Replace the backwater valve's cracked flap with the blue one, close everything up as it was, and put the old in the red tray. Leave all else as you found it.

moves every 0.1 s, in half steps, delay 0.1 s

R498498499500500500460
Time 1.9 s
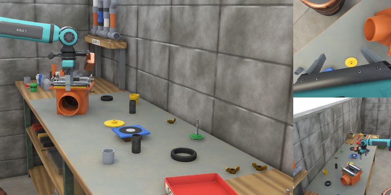C514 R414593652500600500490500600108

R498484499500500500460
R498462499500500500460
R502432513500480500460
R507404536500448500500
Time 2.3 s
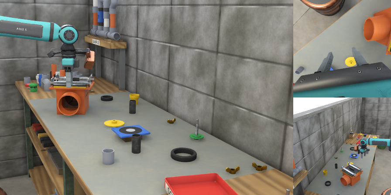C514 R414588653500600500488500599038

R516400573500416500500
R523414607500398500500
R530442635500388500500
R534466651502386501500
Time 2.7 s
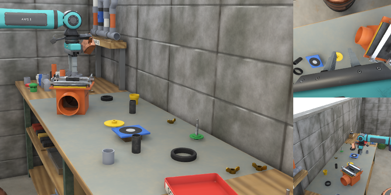C514 R418574668500600499439501579036

R535484658502384501500
R535496660502384501500
R531504646502394501500
R526508623502410501500
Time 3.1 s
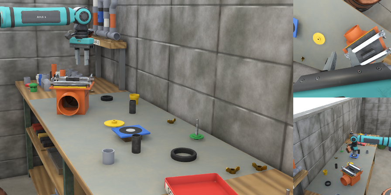C514 R425572698500600500402500517036

R518510591502438501500
R512514559502466501500
R506512532
R502506513
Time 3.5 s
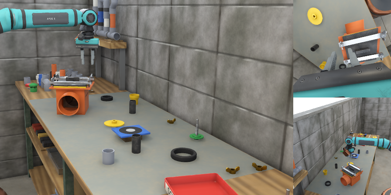C514 R427575707500600500400500497036

hold
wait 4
R497496497
R497494495
hold
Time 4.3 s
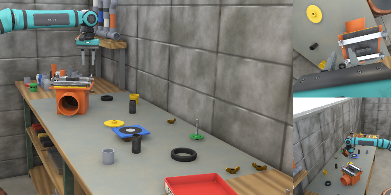C514 R427575708500600500400500497036

hold
hold
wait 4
R499524497
R499554497
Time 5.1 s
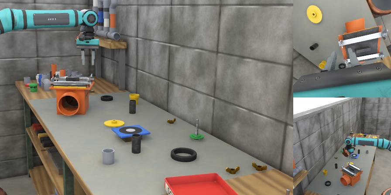C514 R427575708500600500400500497036

R501588496
R499604496
R499594496
R499568497
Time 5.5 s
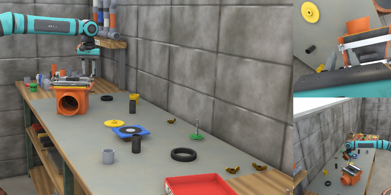C514 R427592708500600500400500497036

R499536497
hold
hold
hold
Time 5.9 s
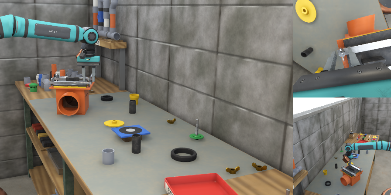C514 R427596708500600500400500497036

R498498499499500497463
hold
hold
R496496499500500500500
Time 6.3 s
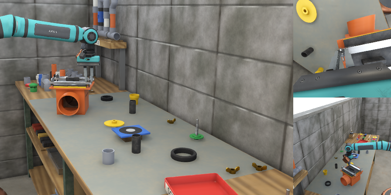C514 R427597708501600500400501497017

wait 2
R496496499500454500500
R496496499500410500500
R496496499500374500500
R496496499499364502500
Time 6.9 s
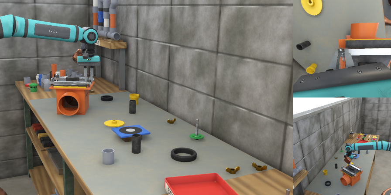C514 R427596708501600500409501458017

R496496499499362502500
R496496499499364502529
R497496497499398502500
R497496497500442500500
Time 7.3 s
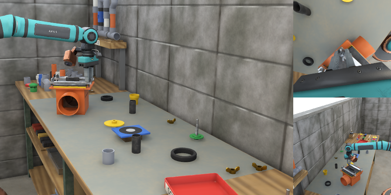C514 R427596708500600500464500407041

R499498497500478500500
R499498497500498500500
R499496497500534500500
R498494499500578500500
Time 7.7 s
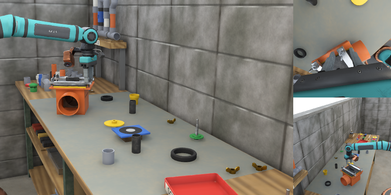C514 R427596708500600500468500405046

R480494504500584500500
R455496508500556500500
R440496503
R444496490
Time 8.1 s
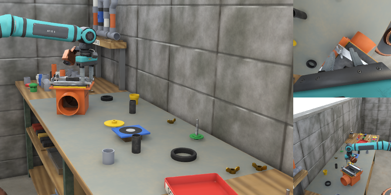C514 R420596709500600500436500424046

R457496477
R469498466
R482496458
R497496453
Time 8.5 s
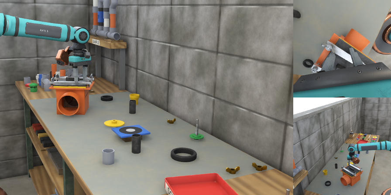C514 R416596703500600500436500423046

R516496453
R530496455
R540498463
R545498473
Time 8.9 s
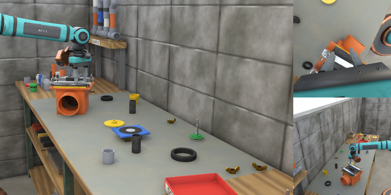C514 R421596697500600500436500423046

R546498490
R539496509
R527498513
R516498510
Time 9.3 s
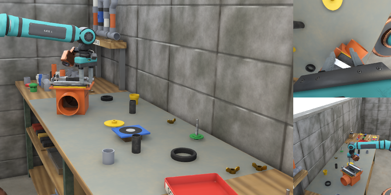C514 R427596698500600500436500423045

hold
hold
hold
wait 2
R504496512
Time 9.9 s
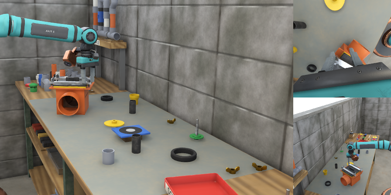C514 R428596698500600500436500423045

R509496524
R504496537
R492496544
R475496542
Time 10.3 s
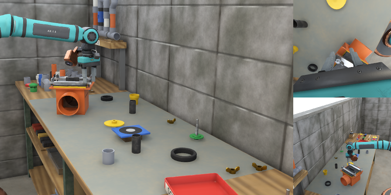C514 R429596703500600500436500423045

R464496538
R457496528
R451498519
R451498500
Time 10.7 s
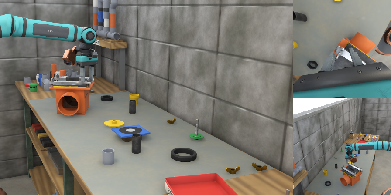C514 R423596709500600500436500423046

R456496487
R465496473
R472496463
R488496456
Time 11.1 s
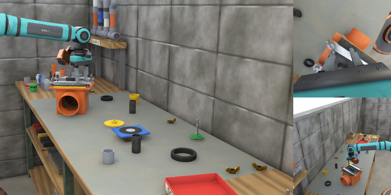C514 R416596706501600500436500423046

R501498452
R520496454
R531496458
R539496467
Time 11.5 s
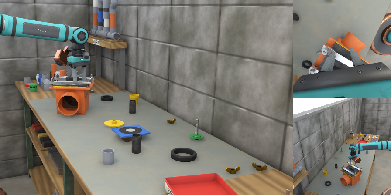C514 R418596699500600500436500423046

R544498477
R545498492
R542496508
R535498520
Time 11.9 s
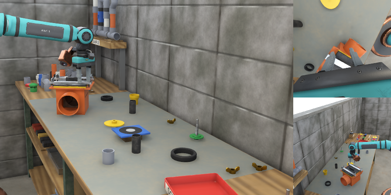C514 R425596696500600500436500423045

R526496530
R511498537
R496498543
R479498544
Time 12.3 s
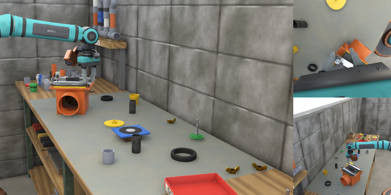C514 R429596703500600500436500423045

R468496540
R458496530
R452496522
R452496505
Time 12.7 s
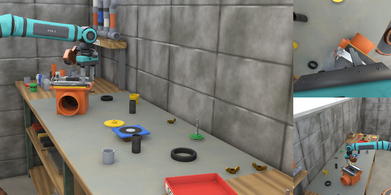C514 R424596708500600500436500423046

R454496491
R462496476
R469498466
R482496458
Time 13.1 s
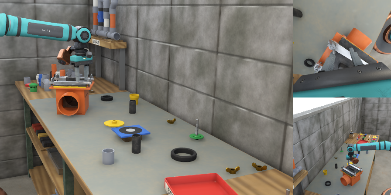C514 R416595706501600500436500423046

R496498454
R513496454
R527496456
R538496462
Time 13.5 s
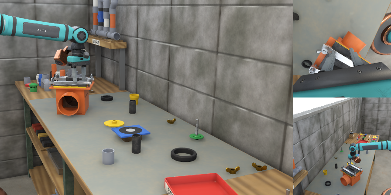C514 R417595700500600500436500423046

R543498472
R547498486
R543496504
R536496518
